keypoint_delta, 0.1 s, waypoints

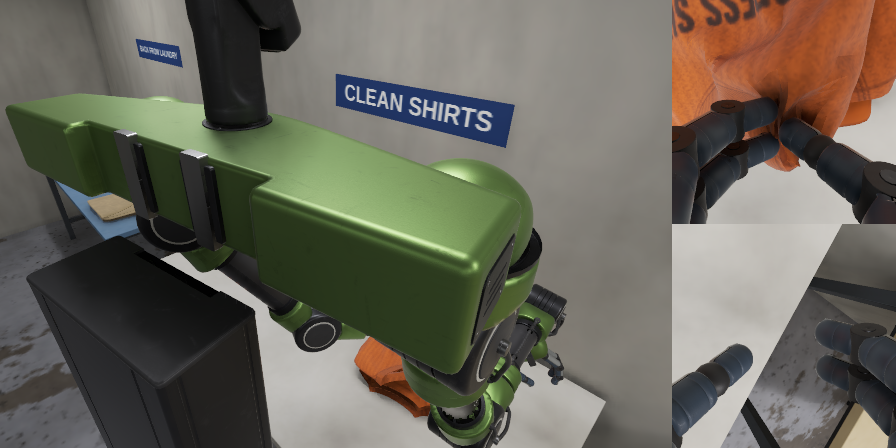R 503 826 673, 49 87 -7, 86 -50 -11, 36, tips 0 -27 146, 12 26 146, -12 26 147. L 273 863 752, -19 96 21, 63 29 -72, 0, tips 0 6 144, 12 -12 147, -12 -10 147. Base. Camera 1017, 0 50 87, 100 1 0

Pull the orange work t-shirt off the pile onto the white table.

R499500498501501502501501503t500500499i500500500m500500500 L503479508490493524494489526t500475484i500523489m500522489 B500500500
